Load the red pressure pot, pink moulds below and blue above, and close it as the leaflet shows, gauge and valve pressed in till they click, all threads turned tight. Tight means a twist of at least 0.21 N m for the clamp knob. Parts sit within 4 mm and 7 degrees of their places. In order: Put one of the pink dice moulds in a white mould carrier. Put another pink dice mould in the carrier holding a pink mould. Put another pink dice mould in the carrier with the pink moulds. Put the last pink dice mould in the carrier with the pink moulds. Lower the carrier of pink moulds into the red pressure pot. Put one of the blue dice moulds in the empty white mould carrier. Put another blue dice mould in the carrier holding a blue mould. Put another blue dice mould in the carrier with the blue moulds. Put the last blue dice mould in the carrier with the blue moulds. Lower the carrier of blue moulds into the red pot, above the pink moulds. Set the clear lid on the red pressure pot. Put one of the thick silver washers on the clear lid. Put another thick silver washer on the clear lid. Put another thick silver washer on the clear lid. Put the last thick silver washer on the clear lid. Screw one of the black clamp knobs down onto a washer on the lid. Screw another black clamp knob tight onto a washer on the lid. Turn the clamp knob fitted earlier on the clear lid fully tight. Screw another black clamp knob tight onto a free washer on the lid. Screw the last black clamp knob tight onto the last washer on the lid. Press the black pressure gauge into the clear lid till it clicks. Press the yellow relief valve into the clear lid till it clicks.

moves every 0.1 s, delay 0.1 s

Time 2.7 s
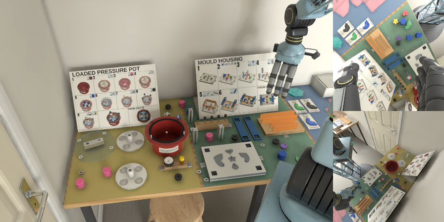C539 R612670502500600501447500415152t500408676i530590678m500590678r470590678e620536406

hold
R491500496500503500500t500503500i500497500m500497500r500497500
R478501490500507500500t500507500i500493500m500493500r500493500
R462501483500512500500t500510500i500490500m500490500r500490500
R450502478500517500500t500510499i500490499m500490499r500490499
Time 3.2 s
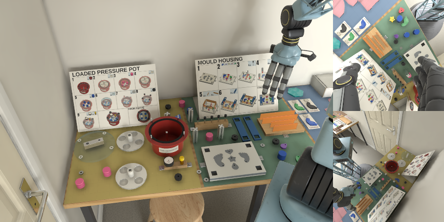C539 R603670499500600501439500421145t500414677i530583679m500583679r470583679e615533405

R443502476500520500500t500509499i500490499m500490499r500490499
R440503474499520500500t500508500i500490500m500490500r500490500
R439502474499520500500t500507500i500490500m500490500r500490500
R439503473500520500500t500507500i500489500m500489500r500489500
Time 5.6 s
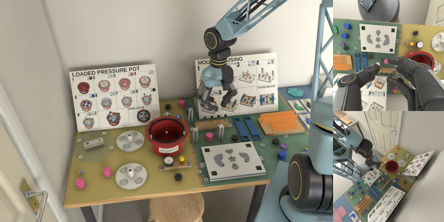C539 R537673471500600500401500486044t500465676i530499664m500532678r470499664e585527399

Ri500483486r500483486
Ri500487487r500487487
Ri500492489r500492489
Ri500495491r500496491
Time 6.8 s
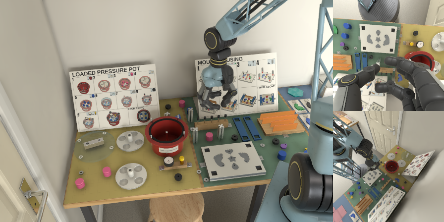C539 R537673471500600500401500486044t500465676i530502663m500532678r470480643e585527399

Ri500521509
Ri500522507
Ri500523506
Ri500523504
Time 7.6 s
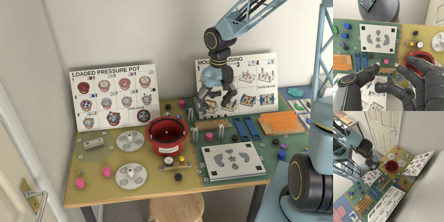C539 R537673471500600500401500486044t500465676i530556678m500532678r470480643e585527399

R498520511503489502500i500525496
R497535519505481503500i500524494
R496546525507474504500i500519495
R496551527508471506500i500515495
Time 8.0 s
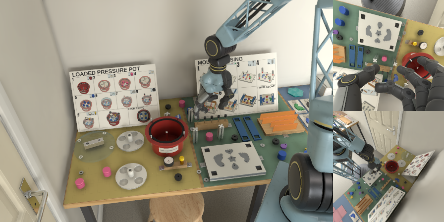C539 R536686478496600505408498462044t500465676i530589672m500532678r470480643e586533411

R496552528507470507500i500511497
R496551528506471508500i500509497e511532549
R496550528506472508500i500508498e509535547
R496544525506475507500i500508498e514535543
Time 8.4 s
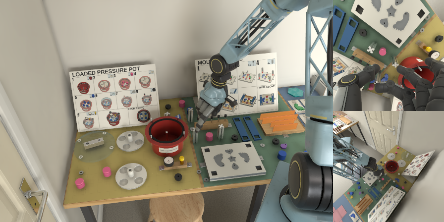C539 R534705488484598509428495431044t500465676i530601669m500532678r470480643e591543428

R498534519504480506500i500507497e520532536
R500521513502487504500i500508497
R500510506501494502500i500508496
Ri500507496
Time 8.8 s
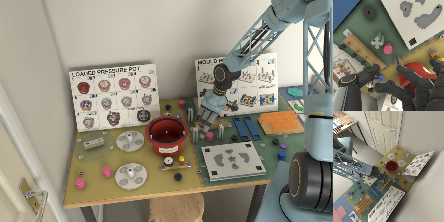C539 R533717496475597508448494415044t500465676i530611665m500532678r470480643e597556443

R500500500501500501500i500508495
Ri500507496
Ri500506496
R502505498i500504497
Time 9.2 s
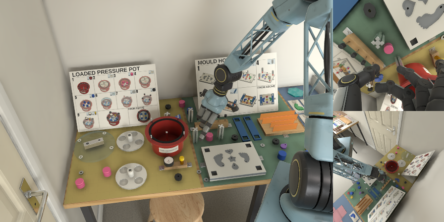C539 R533718496474596508449494414044t500465676i530621660m500532678r470480643e599557443

R508517494i500505496
R511527491
R510532492
R507532494
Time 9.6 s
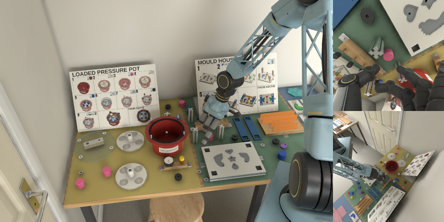C539 R536727493474596508449494414044t500465676i530627655m500532678r470480643e598561448

R503528497
R501520499
R500510500
hold
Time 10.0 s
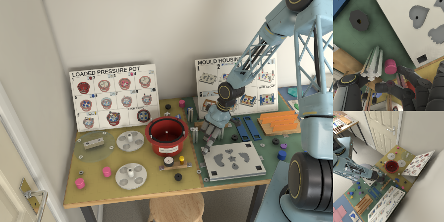C539 R537736492474596508449494415044t500465676i530627655m500533678r470480643e596567453

R500499500500500499500
hold
hold
hold
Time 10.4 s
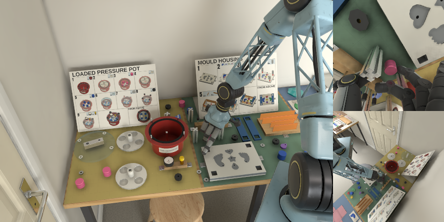C539 R537736492475596508448494414044t500465676i530627655m500533678r470480643e595566452

Rt500509500m500491500
Rm500492501
Rt500507500m500492501
Rm500491500
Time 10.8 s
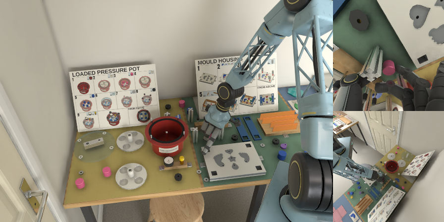C539 R537736492475596508448494415031t500472676i530627655m500527679r470480643e595566452

Rt500502500m500490498
Rt500503500m500490497
Rt500505500m500493497
Rt500507499m500496498
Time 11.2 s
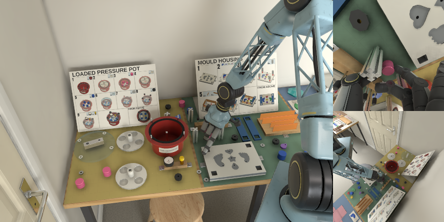C539 R537736492475596508448494415029t500471677i530627655m500524679r470480643e595566452

Rt500510498m500499498
Rt500510497m500500498
hold
hold
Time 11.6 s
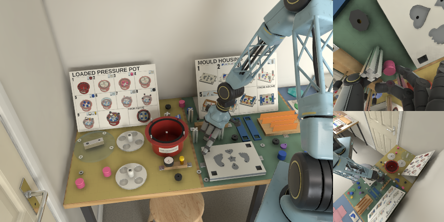C539 R537736492475596508448494415029t500476676i530627655m500529678r470480643e595566452

R500484500
R500465500
R500446499
R497437498
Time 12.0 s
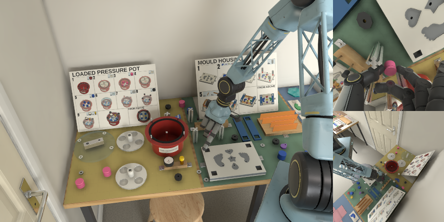C539 R537727492475596509448494415029t500477675i530627655m500530678r470480643e597562448

R487436494
R473443487
R455462479
R442480473
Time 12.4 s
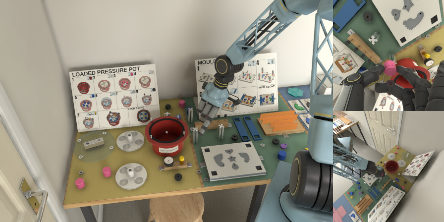C539 R530702489475596509448495415029t500477675i530627655m500530678r470480643e601547432

R436493469e462494495
R436496468e469501502
R437497468e474506507
R437497469e475509511
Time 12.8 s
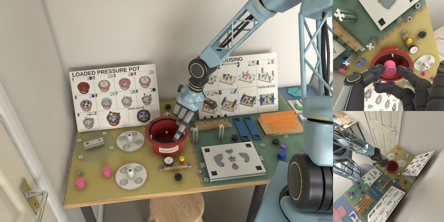C539 R504698476475597508448494415029t500477675i530627655m500530678r470480643e586544429

R438498470e471509509
R440498471e463506502
R441497471e458504496
R442497471e457503493
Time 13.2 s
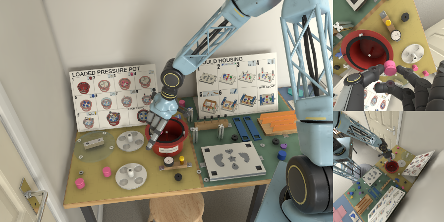C539 R474697462475597508448494415029t500477675i530627655m500530678r470480643e568547432

R442498472e456505493
R441499471e456507493
R444508473e454512494
R453525476e451519497
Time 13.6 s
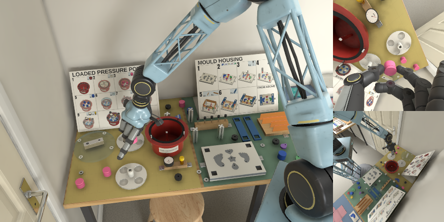C539 R450698451475597508448494415029t500477675i530627655m500530678r470480643e549551429

R466542483501500501500e452524501
R482554491
R495556497
R501547500
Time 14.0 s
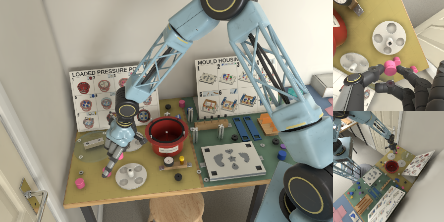C539 R440718446475596508448494415029t500477675i530627655m500530678r470480643e530562431

R502531501
R502514501
hold
hold
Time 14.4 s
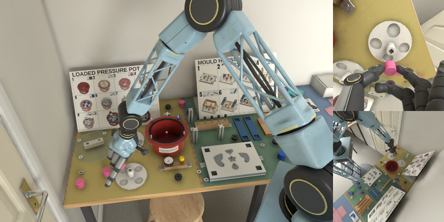C539 R440727446475596508448494415029t500477675i530627655m500530678r470480643e525566431

hold
R504504501
R507508501
R506511501
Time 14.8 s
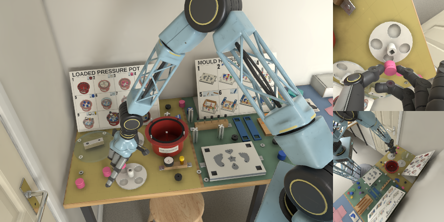C539 R441728446474596509448494415029t500477675i530627655m500530678r470480643e524566431

R502512500
R500511500
R500509500
R500508499
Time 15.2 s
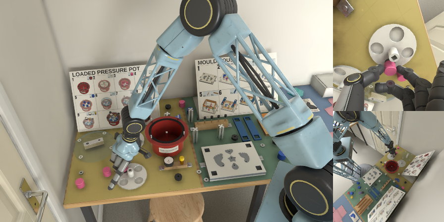C539 R442732446474596508448494415029t500477675i530627655m500530678r470480643e522568431

R500508500
hold
R501501500
hold
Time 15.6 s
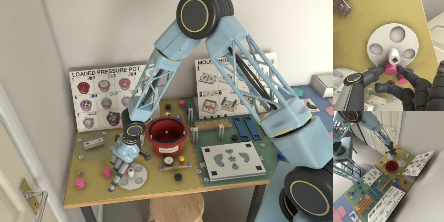C539 R442735446474596508448494415029t500478675i530627655m500530678r470480643e519569430

hold
hold
Rt500489500m500503500
Rt500487500m500505500
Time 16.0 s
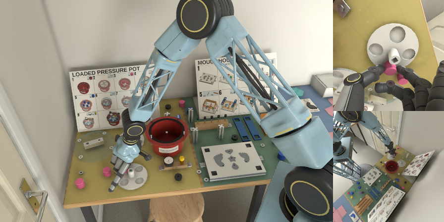C539 R442735446474596509448494415031t500476675i530627655m500531678r470480643e519569430

Rt500487499m500506500
Rt500491500m500502500
Rt500497501m500499500
Rt500500501m500497500
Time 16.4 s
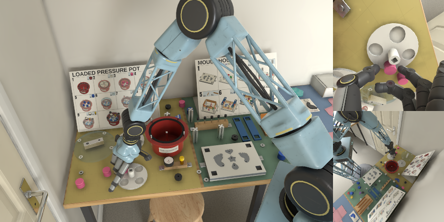C539 R442735446474596509448494415047t500464675i530627655m500535678r470480643e519569430

hold
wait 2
R500484500
R500468500
R500462501
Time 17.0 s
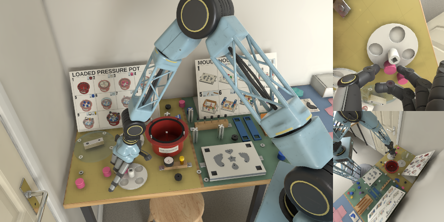C539 R442733446475596509449494414044t500465676i530627655m500532678r470480643e521568430

R500469500
R499482500
R500493500
hold
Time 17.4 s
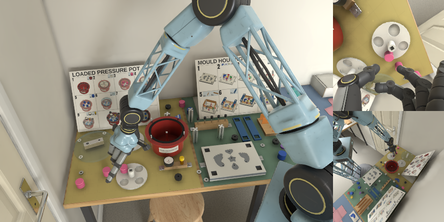C539 R442720446474596509449494414044t500465676i530627655m500532678r470480643e529561430

hold
hold
Ri500496503
Ri500488510
Ri500488510
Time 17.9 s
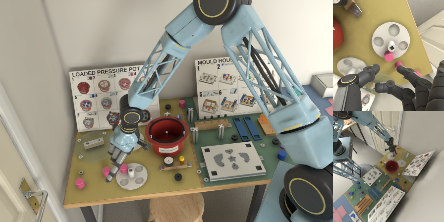C539 R442720446474596509448494415044t500465676i530625656m500532678r470480643e530561430

Ri500487510
Ri500487509
Ri500487509
Ri500486508
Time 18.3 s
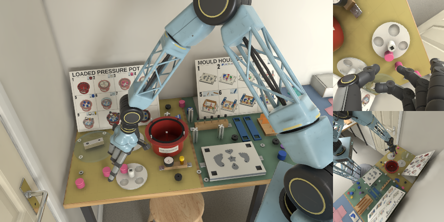C539 R442720446474596509448494415044t500465676i530610669m500532678r470480643e530561430

Ri500486508
Ri500486507
Ri500485506
Ri500485506
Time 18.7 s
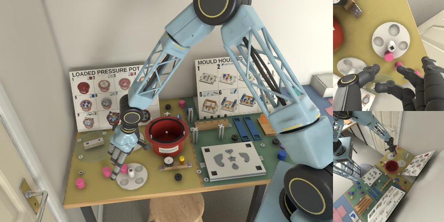C539 R442720446474596509448494415044t500465676i530592679m500532678r470480643e530561430

Ri500485505
R500497500i500485505
R500484500i500485504
R501468501500501499500i500485503
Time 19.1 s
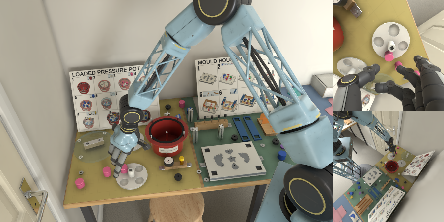C539 R442719446475596509448494415044t500465676i530573686m500532678r470480643e531560430

R505453509500505499500i500484503
R511447519499512499500i500484502
R519456535499521499500i500484502e530479492
R526469548498529498500i500484501
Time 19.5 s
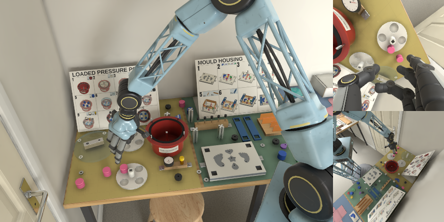C539 R445703450476597511442494419044t500465676i530557689m500532678r470480643e540553427

R530481556498534498500i500484500
R532485559498535498500i500484500
R532486558498535499500i500484499
R532487559498536499500i500484498
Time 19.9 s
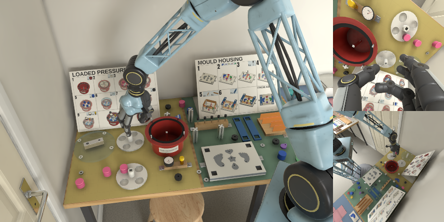C539 R459692475486598517409494459044t500465676i530535690m500532678r470480643e548548425

R532488559498536499500i500485498
R532488559498535499500i500486497e502507511
R532487559498535499500i500489497e502509514
R532487560498536500500e501511515
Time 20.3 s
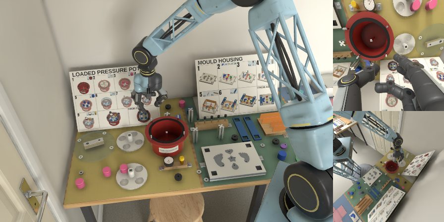C539 R473686500496598518401494510044t500465676i530517687m500532678r470480643e549551430

R531487559498536501500i500494498e500514516
R532487559499535501500i500495498e499516518
R533487559499535501500i500495498e499519520
R532487559499535501500i500496498e498522522
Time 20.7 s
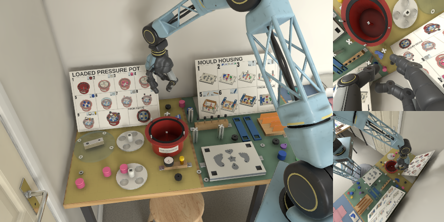C539 R485681521502599515416494553044t500465676i530511685m500532678r470480643e549555435

R532489559499535501500i500497498e498526525
R531492558499534502500i500497498
R529509553500531502500i500497498
R525529545500526501500i500497498
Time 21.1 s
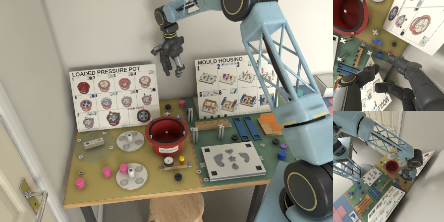C539 R500677549506599509458494591044t500465676i530505682m500532678r470480643e549570449

R514551527500516500500i500497498
R505563511501506500500i500497498
R500566500i500497498
R499561498i500497498
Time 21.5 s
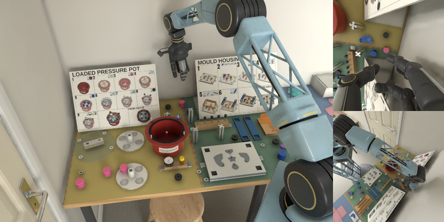C539 R506695559508599507477495597044t500465676i530502680m500532678r470480643e547583457

R499549499i500497498
R500535499i500498498
R500517498501500501500i500498498
Ri500498498
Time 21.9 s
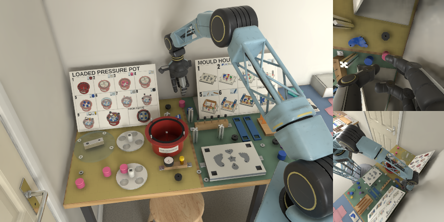C539 R506716558508599507477495597044t500465676i530499677m500532678r470480643e544592461

Ri500498497
R500500500i500498497
Ri500498497
R500500500i500497497
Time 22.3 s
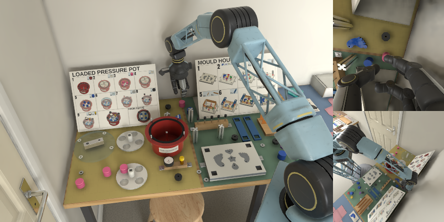C539 R506717558507599508477494597044t500465676i530496673m500532678r470480643e545592461

Ri500497497
Ri500497497
Ri500497497
R500501500i500497497
R501512499i500497497
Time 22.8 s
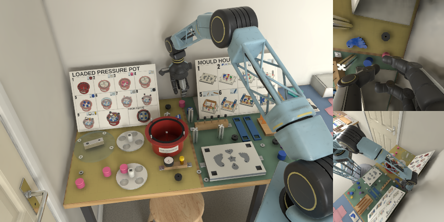C539 R506717558507599508477494597044t500465676i530492669m500532678r470480643e545592461

R502525497i500498497e501512506
R502533497i500498497e499516507
R502533498i500498497e498517507
R501529498i500498497e497516506
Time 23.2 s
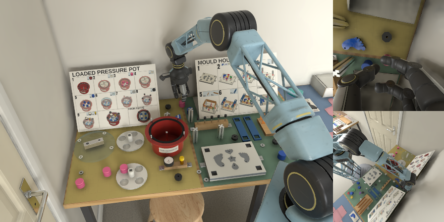C539 R506726558507599508477494597044t500465676i530489665m500532678r470480643e545596463

R500524500i500498496e499515506
R500514500i500498496
R500505500i500498496
Ri500498496
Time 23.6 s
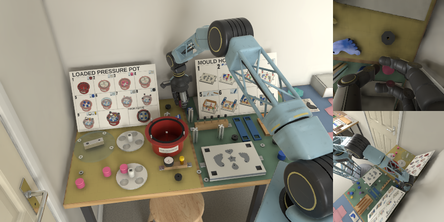C539 R507736557507599508477494597044t500465676i530486660m500532678r470480643e544602465

Ri500498496
Rt500506500i500498496m500492500
Rt500508500i500498496
Ri500498496
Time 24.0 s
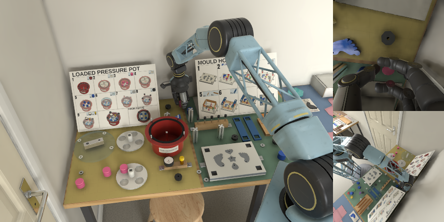C539 R507736557507599508477494597038t500467676i530483655m500529678r470480643e544602465

Ri500499496
Rt500504500i500499496
Rt500506500i500499496m500497499
Rt500508500i500499496m500495498
Rt500509500i500499496m500493498
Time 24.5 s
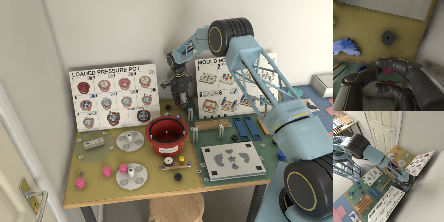C539 R507736557507599508477494597030t500472676i530481650m500526679r470480643e544602465

Rt500508499i500499496m500491497
Rt500506497i500499496m500489496
hold
hold
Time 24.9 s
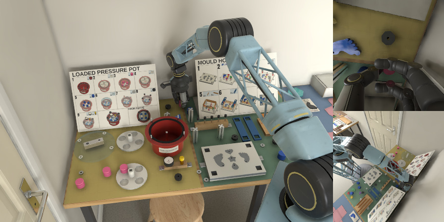C539 R507736557507599508477494597029t500475677i530480644m500527679r470480643e544602465

hold
R500484500
R500466500
R500446500
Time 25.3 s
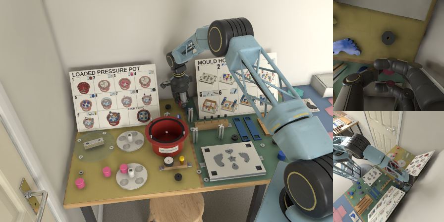C539 R507734557507599508477494597029t500474676i530480643m500527678r470480643e544601465

R500437498
R497432494
R494435484
R486453465
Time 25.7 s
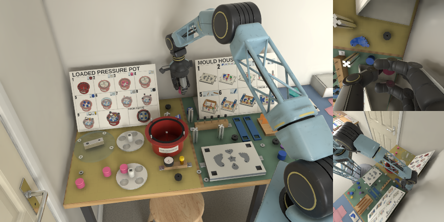C539 R506706556507599509477493597029t500474676i530480643m500527678r470480643e547581456

R480474448499501499500
R476491437499502499500e490464467
R475499434e490468468
R475502434e488472468
